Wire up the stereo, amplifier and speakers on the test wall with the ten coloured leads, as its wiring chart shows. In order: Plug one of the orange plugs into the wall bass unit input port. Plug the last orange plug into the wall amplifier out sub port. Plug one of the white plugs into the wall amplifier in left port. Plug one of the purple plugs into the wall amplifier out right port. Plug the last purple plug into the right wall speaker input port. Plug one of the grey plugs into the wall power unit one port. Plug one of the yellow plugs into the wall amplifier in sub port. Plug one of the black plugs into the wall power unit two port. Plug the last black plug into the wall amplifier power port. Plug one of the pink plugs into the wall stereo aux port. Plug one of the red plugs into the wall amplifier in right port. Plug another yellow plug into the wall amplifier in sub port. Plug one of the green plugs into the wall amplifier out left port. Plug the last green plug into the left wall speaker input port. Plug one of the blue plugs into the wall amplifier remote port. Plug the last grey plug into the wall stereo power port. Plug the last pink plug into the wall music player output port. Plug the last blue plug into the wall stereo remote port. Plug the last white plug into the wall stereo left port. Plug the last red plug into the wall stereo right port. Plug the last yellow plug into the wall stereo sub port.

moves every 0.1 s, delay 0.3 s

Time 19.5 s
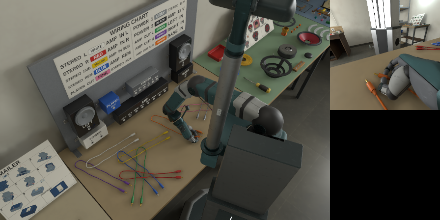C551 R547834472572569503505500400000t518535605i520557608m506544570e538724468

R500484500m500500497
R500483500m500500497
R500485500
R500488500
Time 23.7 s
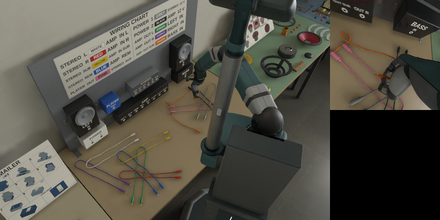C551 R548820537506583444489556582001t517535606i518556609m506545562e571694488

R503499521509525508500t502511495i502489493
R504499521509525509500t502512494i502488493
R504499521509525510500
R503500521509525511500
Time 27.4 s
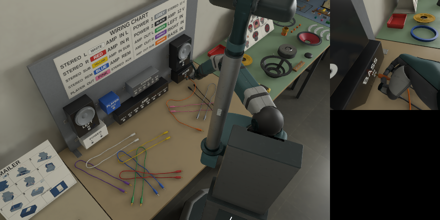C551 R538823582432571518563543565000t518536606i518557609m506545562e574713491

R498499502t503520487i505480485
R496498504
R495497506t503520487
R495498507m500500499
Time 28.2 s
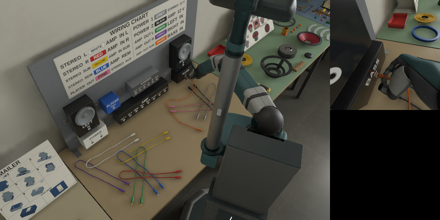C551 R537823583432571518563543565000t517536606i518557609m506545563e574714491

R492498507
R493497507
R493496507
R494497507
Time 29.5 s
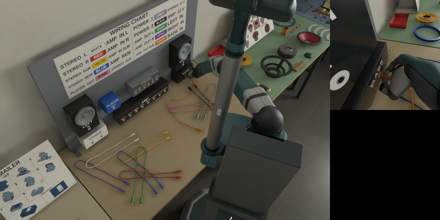C551 R535823585432571518563543565000t515536606i518557609m506545562e574717490

R499499501t501504498i501496498
Rt500499500i500501500
Rt500497500i500503500
Rt500495500i499505500
Rt501492500i499509499m500499505
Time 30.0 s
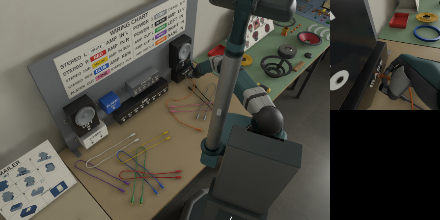C551 R535823585432571518563544565000t516536606i518557609m506545562e574717490

Rt501494501i499506499m500498507
Rt502498501m500499508
R501500499m500500506
R504496498m500500505
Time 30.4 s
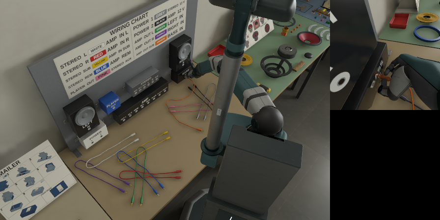C551 R535822585432571518563543565008t516530606i518562609m506545563e574717490

R507492498500501500500m500500503
R511489497
R513487497500501500500
R512487497500502500500
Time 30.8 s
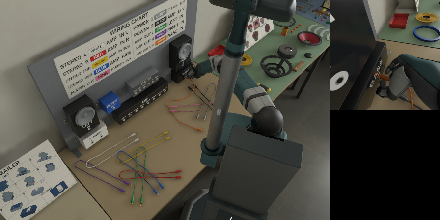C551 R535822585432571518563543565011t517528607i517566608m506543572e574715491

R510489497
R506494498
R502498499
hold
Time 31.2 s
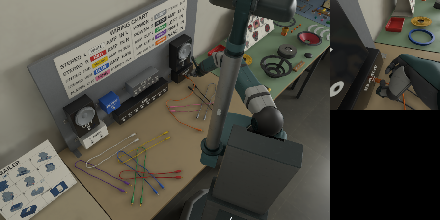C551 R540817583432571520564543563011t518528607i517566608m506543574e576707491

hold
R500499496498496497500
R500499493497492494500
R499498490496488491500
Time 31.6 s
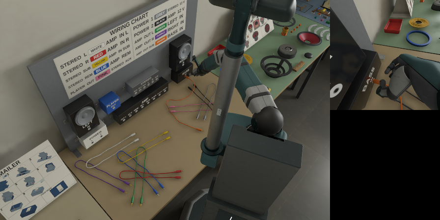C551 R542815583433571521565543563011t518528607i517566608m506543574e576705491

R499498487495485490500
R498498485495482489500
R498498484494479488500
R498498483493477487500
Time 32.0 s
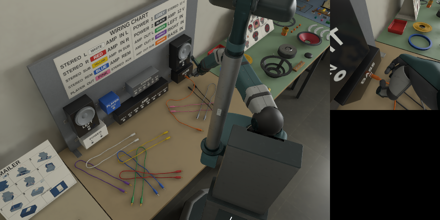C551 R542815579438578508560540570011t518528607i517566608m506543574e576703491

R497498482492476488500
R496498482492475489500
R497498482492475489500
R497498481492475490500
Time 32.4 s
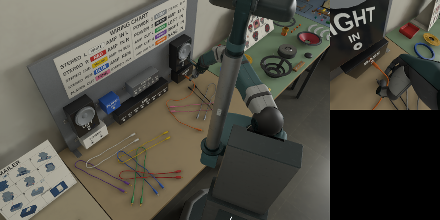C551 R542815571455588483542538583011t518528607i517566608m506543574e575701490

R497499481492474491500
R496499482491474492500
R497500481491475493500
R497500481491474494500
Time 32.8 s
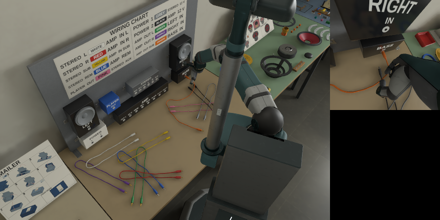C551 R542814562480589459515543589011t518528607i517566608m506543574e573701490

R497499481491474495500
R497499480491474496500
R497500480490474496500
R497500481490474497500
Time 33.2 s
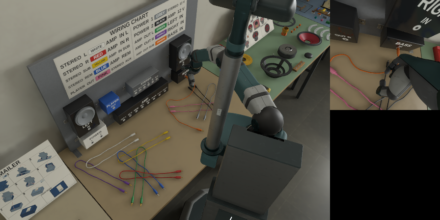C551 R541814553509584446485555582011t518528607i517566608m506543574e570704489

R497500480490474498500
R498500480490474498500
R498500480489474499500
R498500480489474500500
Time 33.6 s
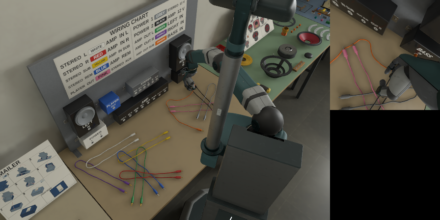C551 R541813544535574443459567562011t518528607i517566608m506543574e567708488

R499499480489475500500
R499499479488475501500
R499500479488475501500
R499500479488475502500
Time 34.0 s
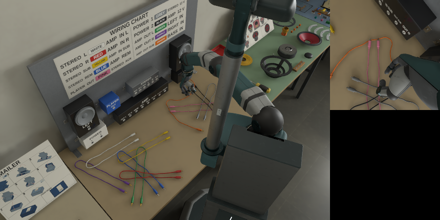C551 R541813536558566451440574530011t518528607i517566608m506543574e563712486

R499499479487475503500
R500498479487476503500
R500499479486476503500
R500499479486476504500
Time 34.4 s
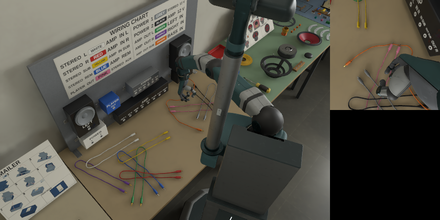C551 R541812527572560465434574491011t518528607i517566608m506543574e559714485

R500499479486477505500
R500498479485478505500
R500498479484478505500
R501499479484478506500
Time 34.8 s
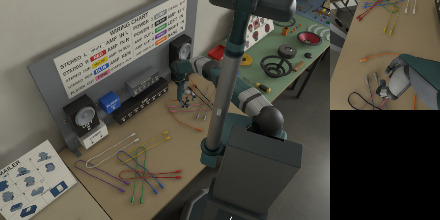C551 R540812518578559481440565453011t518528607i517566608m506543574e555714482

R501498479483478506500
R501498479483479506500
R501498480483480507500
R501498482483482507500
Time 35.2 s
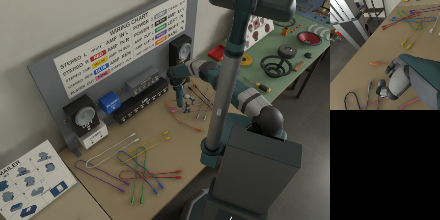C551 R540812509577563494457545422011t518528607i517566608m506543574e551713480

R502499483484484506500
R502502483485486506500
R501506483487487505500
R501515484491491503500
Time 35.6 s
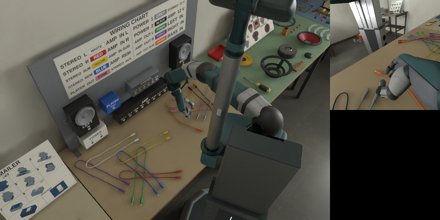C551 R540811501571570499480519404011t518528607i517566608m506543574e547713477

R501523485496495501500
R500523488499497500500
R500519492500498500500
R501514494
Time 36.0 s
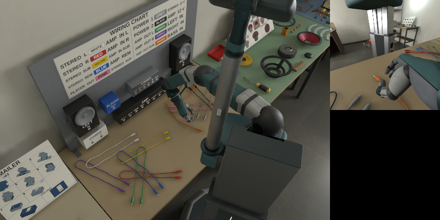C551 R540816493567574499496502400011t518528607i517566608m506543574e545715475

R501509496
R500504498
R500502499
hold
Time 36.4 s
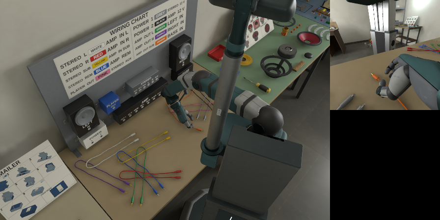C551 R540824490567574500499501400011t518528607i517566608m506543574e543721473

hold
hold
R508504497
R517508494499501501500
R522510492499502501500
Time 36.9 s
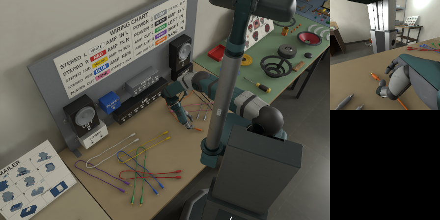C551 R540825489567574500499501400011t518528607i517566608m506543574e543722473

R522511492500503501500
R516514494500502501500
R509515497
R504513499
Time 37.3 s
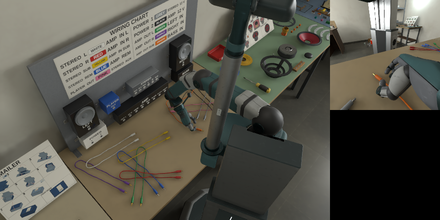C551 R546827487566575498497500400011t518528607i517566608m506543574e545721475

R501509500500500500500
R500505500
hold
Rt499499500i500501500
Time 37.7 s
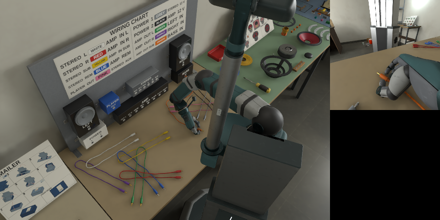C551 R551834485565576496495500400011t518528607i517566608m506543574e547723476

Rt500505500i501495500
hold
hold
Ri500495500
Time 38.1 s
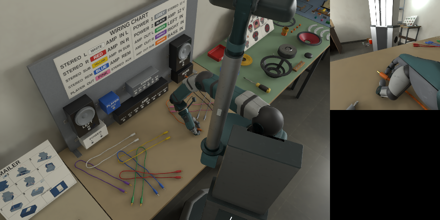C551 R551835485565576496495500400011t518528607i517566608m506543574e547725476

Ri500495500
Rt499502500
Rt499500499i500499499
Rt500504497i501496497m500500498
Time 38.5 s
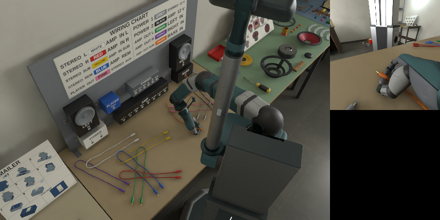C551 R551835485565576496495500400004t519533607i518560608m506543574e547725476

Rt501508495i502492495m500500497
Rt501509495i502491495m500500497
Rt500507498i501493498m500500497
R500498499t500506498i501493497m500500497
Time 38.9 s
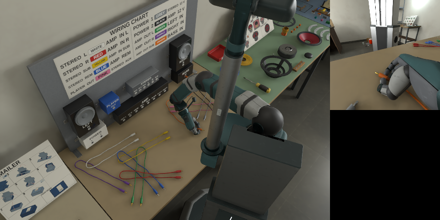C551 R551835485565576496495500400002t518533606i519558607m506543573e547725476

R500495499m500500497
R500492500t500504499i500495498m500500497
R500490500m500500497
R501487500m500500497
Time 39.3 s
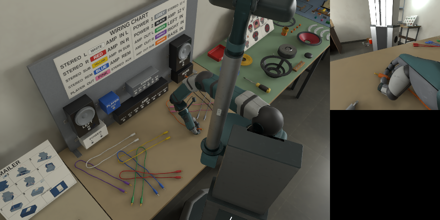C551 R551834485565576497495500400000t518535605i519556607m506544569e547724476

R500484500m500500497
R501483500
R501484500
R500487500i501495497m500501499
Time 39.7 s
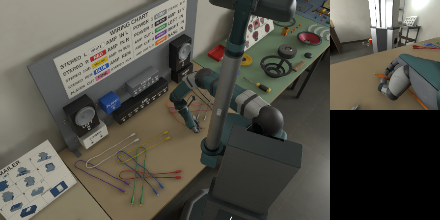C551 R551830485565576497495500400000t518535606i518557608m506544565e547720476

R500491500
hold
hold
hold
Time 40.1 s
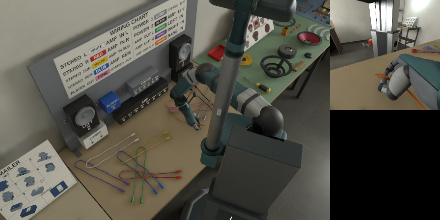C551 R551823485565576497495500400000t518535606i518556608m506544563e547713476

R498499502504503498500
R495499504508506495500
R493500505511509494500
R493501506513511494500
